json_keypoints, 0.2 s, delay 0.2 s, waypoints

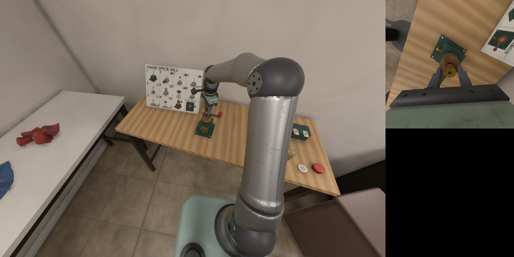R 575 159 169, 0 1 -100, 90 44 0, 38. Base. Head 9 51. Camera 8 161 696, 62 9 -78, 15 -99 0
{"arm": {"points": [575.0, 158.5, 289.0, 548.6, 146.6, 169.0, 600.6, 172.3, 169.0]}, "base": [0.0, 0.0, 0.000], "head": [0.152, 0.896]}

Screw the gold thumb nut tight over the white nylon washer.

{"arm": {"points": [574.6, 159.9, 289.7, 567.7, 131.8, 169.7, 579.9, 188.5, 169.7]}, "base": [-0.3, 0.0, 0.000]}
